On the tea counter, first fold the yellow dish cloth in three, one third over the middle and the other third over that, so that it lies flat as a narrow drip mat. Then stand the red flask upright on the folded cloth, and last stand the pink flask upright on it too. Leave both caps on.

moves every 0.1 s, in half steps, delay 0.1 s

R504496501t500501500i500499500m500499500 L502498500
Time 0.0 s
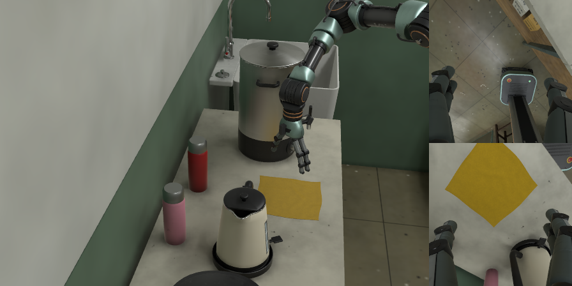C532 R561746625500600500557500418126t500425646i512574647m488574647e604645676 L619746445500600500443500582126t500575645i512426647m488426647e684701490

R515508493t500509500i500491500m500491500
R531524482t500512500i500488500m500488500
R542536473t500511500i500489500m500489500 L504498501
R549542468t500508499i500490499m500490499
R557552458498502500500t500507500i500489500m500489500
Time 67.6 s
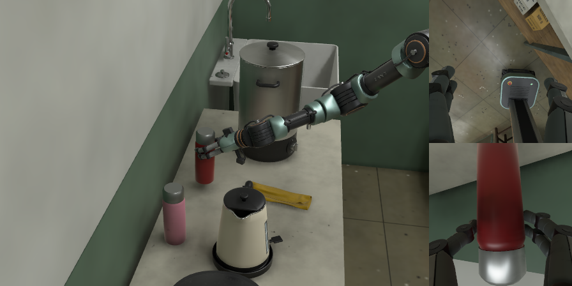C532 R499750648427550546447500415060t500461645i512539646m488538647e613705654 L619762445500600500443500582126t500575645i512426647m488426647e684717490

R589480485500494500500
R601484484500494500500
R605486485500494500500
R603488486500494502500
R601490484500494502500
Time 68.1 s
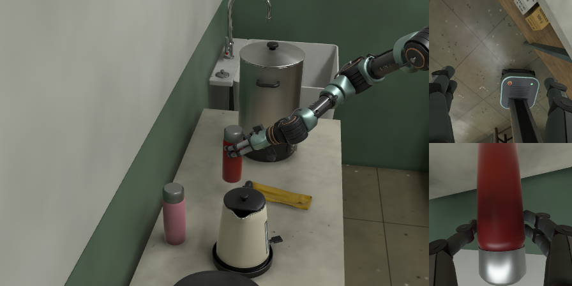C532 R521747644425550542451500413060t500461645i512539646m488538647e621695669 L619763445500600500443500582126t500575645i512426647m488426647e683717490

R595494485500496500500
R587500487500496500500
R571510490500496500500
R550522494
R528524497
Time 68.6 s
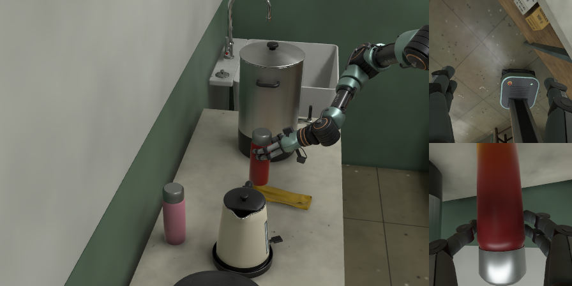C532 R543749641423550539455500411060t500461645i512539646m488538647e628686678 L618763445500600500443500582126t500575645i512426647m488426647e683717490

R512512498
R504500499
hold
hold
R502514500
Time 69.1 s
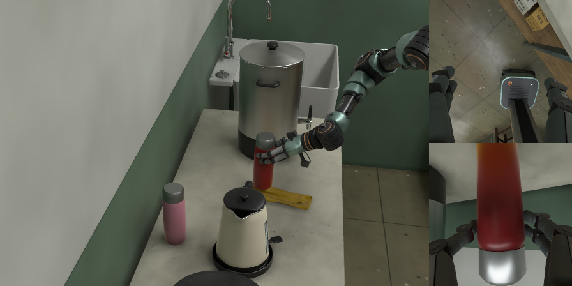C532 R545751641423550539455500411060t500461645i512539646m488538647e634691677 L618763445500600500443500582126t500575645i512426647m488426647e683717490

R504530499
R504530499
R504520499
R504516499
R504514499
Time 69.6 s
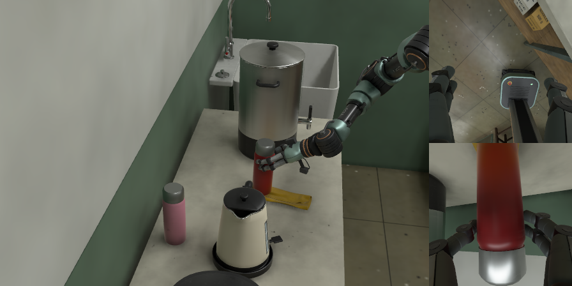C532 R545758641423550539455500411060t500461645i512539646m488538647e640698672 L619763445500600500443500582126t500575645i512426647m488426647e683717490

hold
R504500499
hold
hold
R502498500t500527493i500477496m500477495
Rt500510499i500492499m500492499
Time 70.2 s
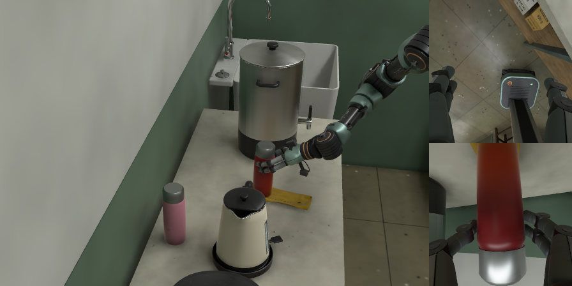C532 R545760641423550539455500411061t500460645i512539646m488538647e641700671 L619763445500600500443500582126t500575645i512426647m488426647e683717490

Rt500499500i500501500m500501500
Rt500498500i500502500m500502500
Rt500497500i500503500m500503500
Rt500497500i500504500m500504500
Rt500488500i500512500m500512500
Rt500487500i500512500m500513500
Rt500490500
hold
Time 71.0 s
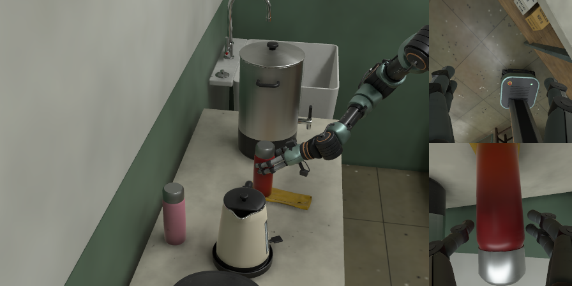C532 R545760640423550539455500411087t500447645i512551647m488551647e641700671 L619763445500600500443500582126t500575645i512426647m488426647e683717490

hold
hold
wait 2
R506494499
R524482489
R542468477
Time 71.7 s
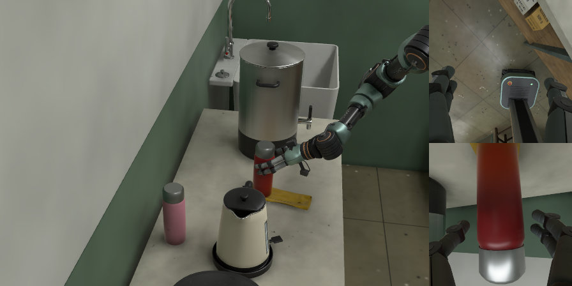C532 R547759640423550539455500411092t500445645i512553647m488554647e642700671 L618763445500600500443500582126t500575645i512426647m488426647e683717490

R548456472
R541444468500502502500
R526432464502504502500
R512420459502506502500
R496414458500506502500
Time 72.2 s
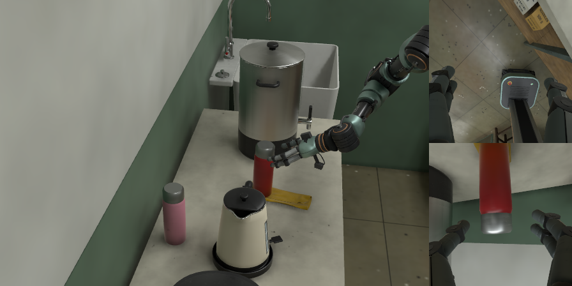C532 R555746632423549540454500411092t500445645i512553647m488554647e645699672 L619763445500600500443500582126t500575645i512426647m488426647e683717490

R480416459
R462430463502496498500
R447448468501486494500
R431470473498478488500
R420486477497472484500
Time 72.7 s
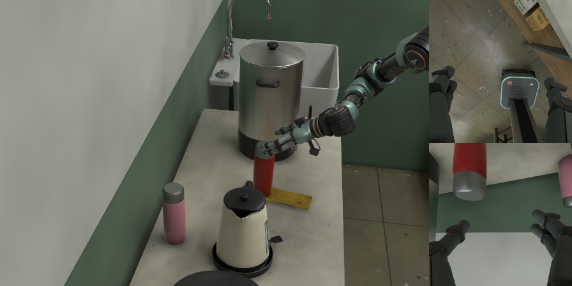C532 R545728621423552537458502409092t500445645i512553646m488554647e631699669 L619763445500600500443500582126t500575645i512426647m488426647e683717490

R413496480497468484500
R408500479497466482500
R412500479497464482500
R410498477497464482500
R408498479497464482500
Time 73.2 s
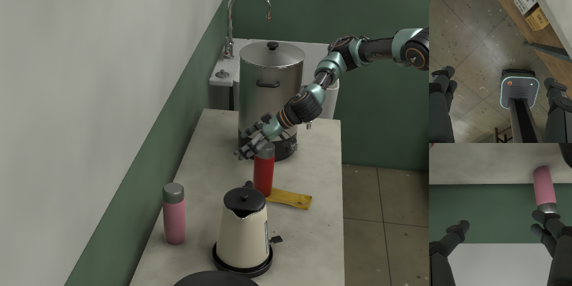C532 R521728616425564513487504401092t500445645i512553646m488554647e609677674 L618763445500600500443500582126t500575645i512426647m488426647e683717490

R410502477495466483500
R415508474495466487500
R426516468496466493500
R437528457497468496500
R447538449498472502500
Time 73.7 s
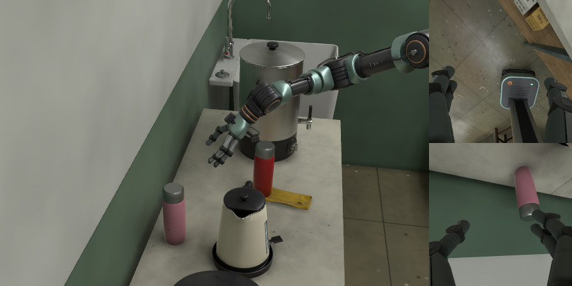C532 R498731608433573488518500402092t500445645i512553646m488554647e604690662 L618763445500600500443500582126t500575645i512426647m488426647e683717490

R458548443497474507500
R466554441498474511500
R468558439496474511500
R470554443496478511500
R483532465500486508500
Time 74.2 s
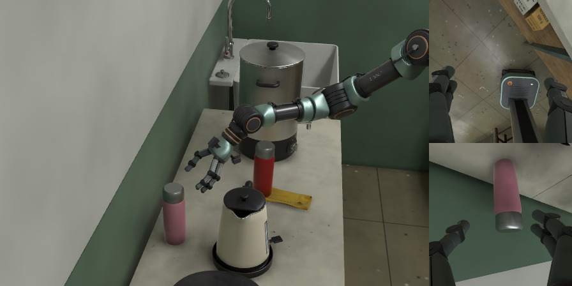C532 R485747591434568468542499409092t500445645i512553646m488554647e599705637 L619763445500600500443500582126t500575645i512426647m488426647e684717490

R498508488501494504500
hold
hold
hold
R502498500
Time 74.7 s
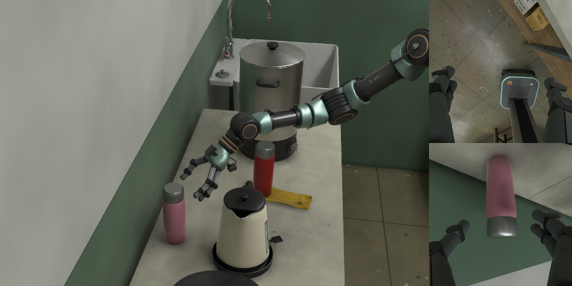C532 R485748589433567467545500411092t500445645i512553646m488554647e599705635 L619762445500600500443500582126t500575645i512426647m488426647e684717490

R493506493t500506500i500498500m500499500
R479520486t500513500i500493500m500493500
R470530481t500505500i500498500m500498500
R470532481t500510500i500492501m500492501
R472528483t500495500i500501500m500501500
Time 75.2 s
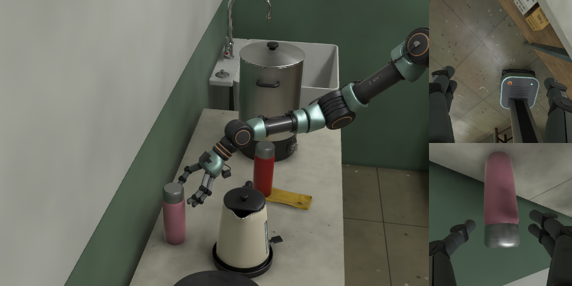C532 R479754586434567466545500411079t500454646i512549647m488550647e594704625 L618763445500600500443500582126t500575645i512426647m488426647e683717490

R475526487i500501500m500501500
R477522488
R482518489m500501500
R490510492
R497502496
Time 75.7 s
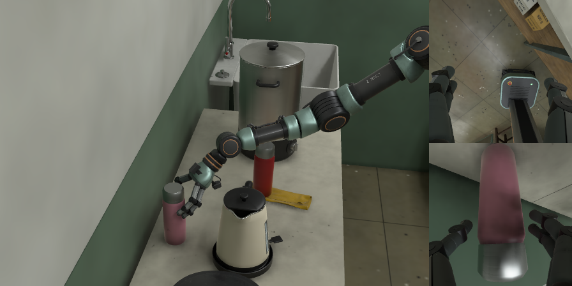C532 R472761583434567466545500411084t500449646i512550647m488550647e587699615 L618763445500600500443500582126t500575645i512426647m488426647e684717490

R502498500
hold
hold
Rt500506500i500495500m500496500
hold
Ri500495500m500496500
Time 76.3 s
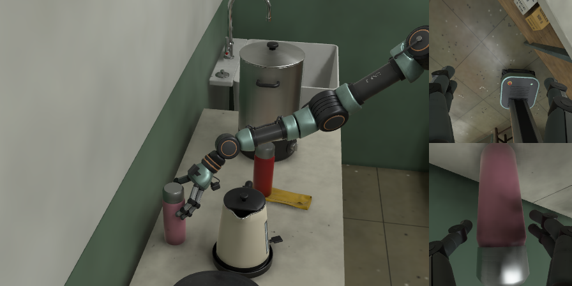C532 R472761583434567467545500411080t500451646i512548647m488549647e587698614 L619763445500600500443500582126t500575645i512426647m488426647e684717490

Ri500495500m500496500
Ri500495500m500496500
Rt500496500i500495500m500496500
Ri500495500m500495500
Ri500495500m500495500
Ri500499500m500495500
Ri500501500m500495500
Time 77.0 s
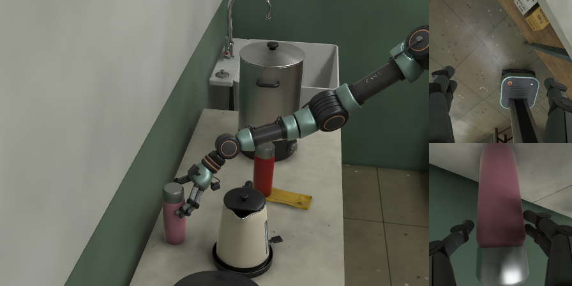C532 R472761583434567467545500411072t500451646i512540647m488541647e587698614 L619763445500600500443500582126t500575645i512426647m488426647e684717490

Ri500501500m500495500
Rt500505500i500497500m500498500
Rt500516499i500488499m500490498
Rt500529496i500479496m500481496
Rt500535491i500474493m500474493
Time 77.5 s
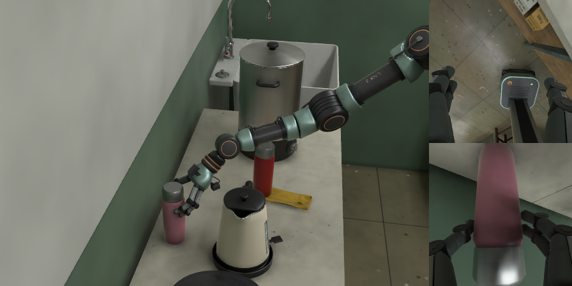C532 R472761583434567467545500411061t500457645i512536646m488535646e587698614 L619763445500600500443500582126t500575645i512426647m488426647e684717490

hold
R507482503500502500500t500536489i500471492m500471492
R512460508t500536490
R518440519500508500500
R529434533500514500500
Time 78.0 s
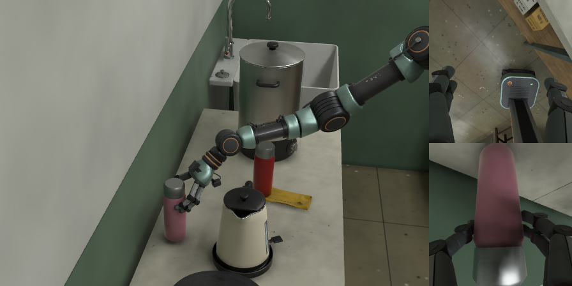C532 R474755585433567469542500409059t500459645i512535646m488535646e590702620 L618763445500600500443500582126t500575645i512426647m488426647e684717490

R542436547500522502500
R550436559498530502500
R554438567498534500500
R555438571498536500500
R557438574500538500500
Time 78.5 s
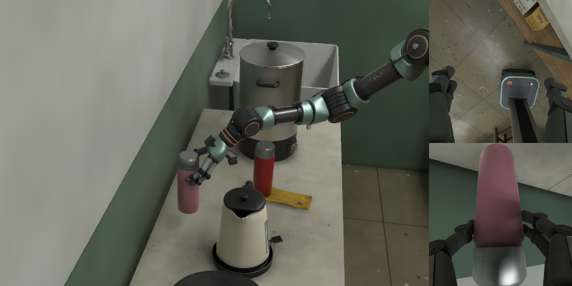C532 R486740602427567488516500401059t500459645i512535646m488535646e601704642 L619763445500600500443500582126t500575645i512426647m488426647e684717490

R557440574500538500500
R560440576500538500500
R561444572500536500500
R564452557500534500500
R571464539500528500500
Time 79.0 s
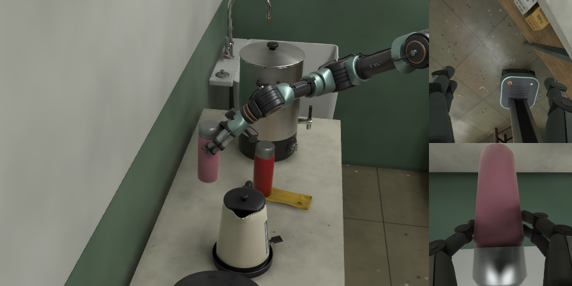C532 R501726620427567513483500401059t500459645i512535646m488535646e605687665 L618762445500600500443500582126t500575645i512426647m488426647e683717490

R581482517500522500500
R591498494500516500500
R600510478500512500500
R602518468500508500500
R604524461
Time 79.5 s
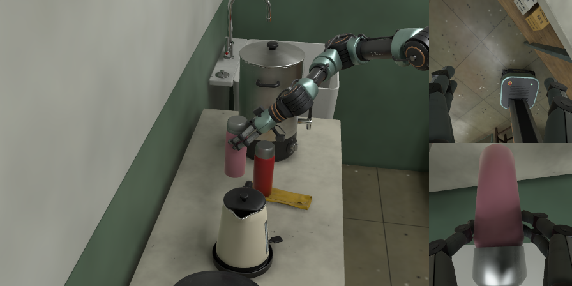C532 R522726620429566522470500404059t500459645i512535646m488535646e606675673 L618763445500600500443500582126t500575645i512426647m488426647e683717490

R604524461500504500500
R603524463500506500500
R602524468500506500500
R595524483500506500500
R586526503
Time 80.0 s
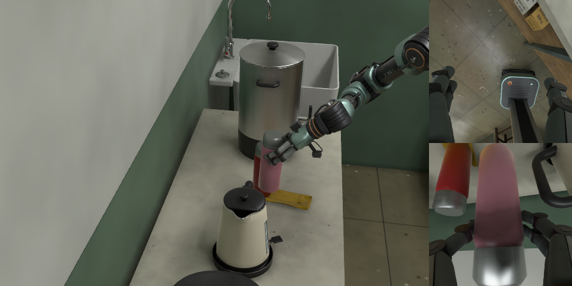C532 R551734610430567525466500406059t500459645i512535646m488535646e633706663 L619763445500600500443500582126t500575645i512426647m488426647e683717490

R577530530500504500500
R568532556500506500500 L502498502
R557534570
R544538569500504498500
R536542558
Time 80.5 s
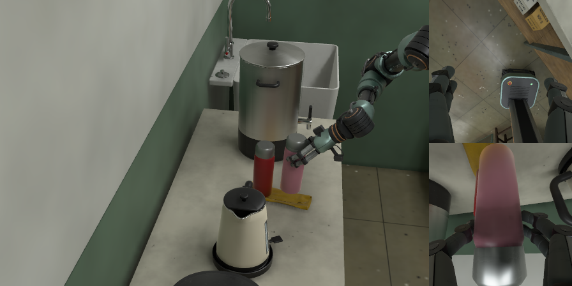C532 R568744624431567528462500407059t500459645i512535646m488535646e637687679 L619762445500600500443500582126t500575645i512426647m488426647e683717490

R526544540
R516534521
R512516510
hold
hold
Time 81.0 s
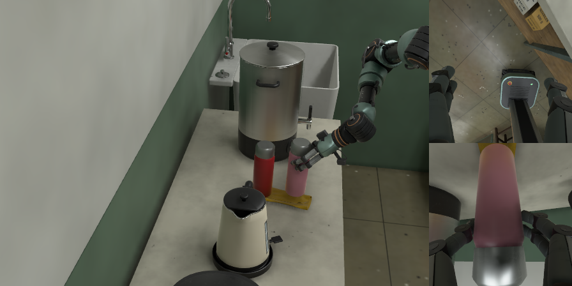C532 R572751630431567529461500408059t500459645i512535646m488535646e640684682 L619762445500600500443500582126t500575645i512426647m488426647e683717490

hold
hold
R502514500
R502530500
R504530499
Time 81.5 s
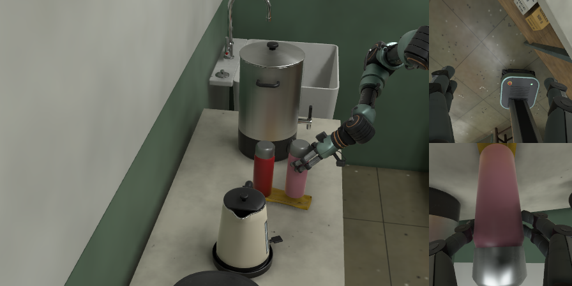C532 R571755630432567529461500408059t500459645i512535646m488535646e646689679 L618763445500600500443500582126t500575645i512426647m488426647e683717490

R506520499
R504516499
R504516499
hold
hold
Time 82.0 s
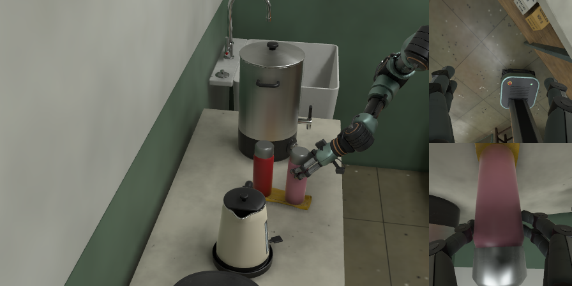C532 R571760630432567529461500408059t500459645i512535646m488535646e653694676 L619763445500600500443500582126t500575645i512426647m488426647e683717490

R502496500
hold
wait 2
R504498499t500519497i500485497m500485497
Rt500501500i500499500m500499500
Rt500499500i500501500m500501500
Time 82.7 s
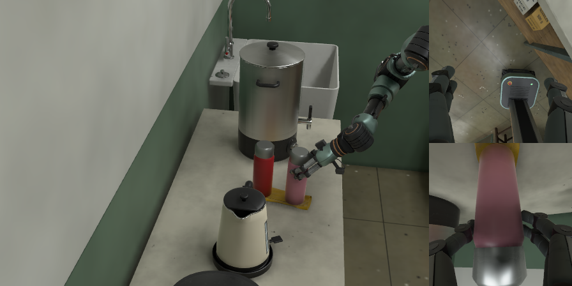C532 R571760630432567529461500408060t500458645i512535646m488535646e653694676 L619763445500600500443500582126t500575645i512426647m488426647e683717490

Rt500498500i500503500m500503500
Rt500497500i500503500m500503500
Rt500493500i500510500m500511500
Rt500486500i500516500m500517500
Rt500491500m500514500
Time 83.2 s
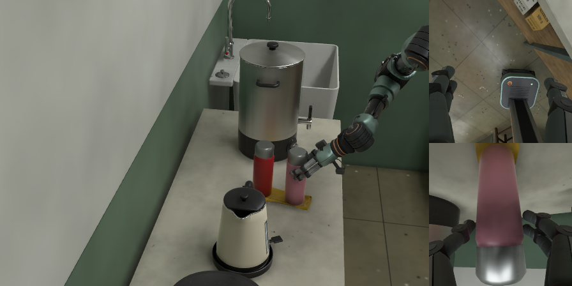C532 R571760630432567529461500408074t500452645i512542646m488543647e653695676 L619763445500600500443500582126t500575645i512426647m488426647e683717490

hold
hold
Ri500501500
hold
hold
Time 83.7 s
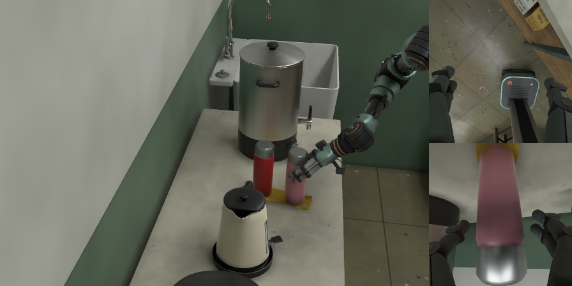C532 R571760630432567529461500408092t500445645i512554646m488554647e653695676 L619763445500600500443500582126t500575645i512426647m488426647e683717490

hold
R515494495
R538484484500502500500
R558488472500502498500
R566506461497500494500
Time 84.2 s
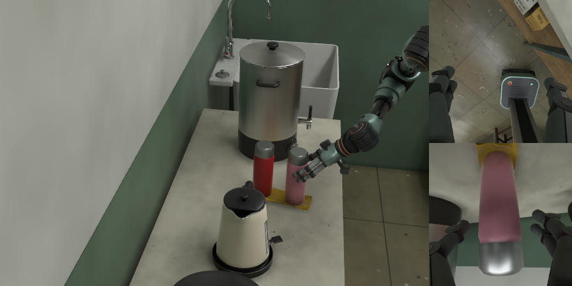C532 R576758628432567529461500408092t500445645i512554646m488554647e658696674 L618763445500600500443500582126t500575645i512426647m488426647e683717490

R564528453496500491500
R561544445495500487500
R560554441493500483500
R562558441490500482500
R548544456493500487500
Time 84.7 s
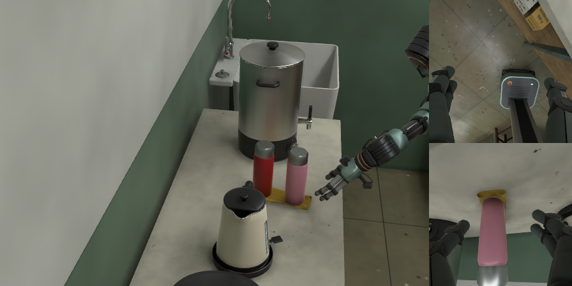C532 R593769614441576526461500408092t500445645i512554646m488554647e688707648 L619763445500600500443500582126t500575645i512426647m488426647e683717490

R524520479497500494500
hold
hold
hold
hold
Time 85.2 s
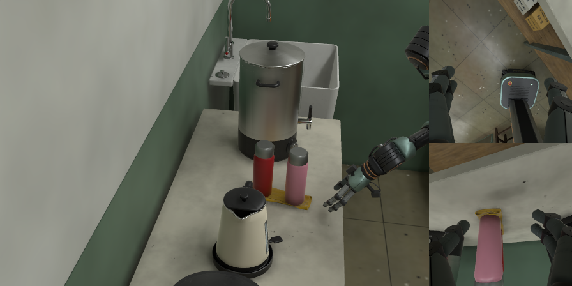C532 R598774609444579524461500408092t500445645i512554646m488554647e695708637 L619763445500600500443500582126t500575645i512426647m488426647e683717490

hold
R503500504
hold
hold
hold
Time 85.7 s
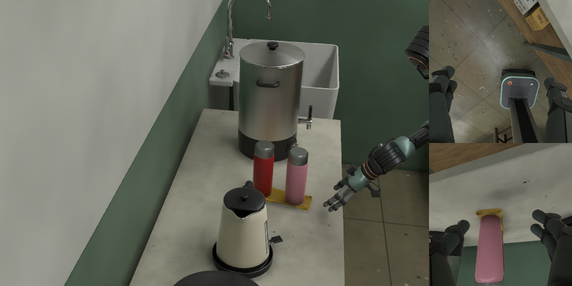C532 R598774610444579524461500408092t500445645i512554646m488554647e695708637 L619763445500600500443500582126t500575645i512426647m488426647e683717490

hold
hold
hold
hold
hold
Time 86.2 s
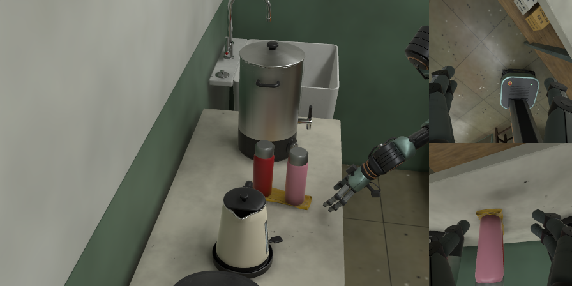C532 R598774610444579524461500408092t500445645i512554646m488554647e695708637 L619763445500600500443500582126t500575645i512426647m488426647e683717490

hold
hold
hold
hold
hold
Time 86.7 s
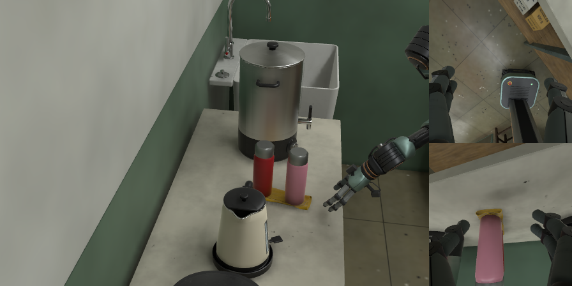C532 R598774610444579524461500408092t500445645i512554646m488554647e695708637 L619763445500600500443500582126t500575645i512426647m488426647e683717490

done
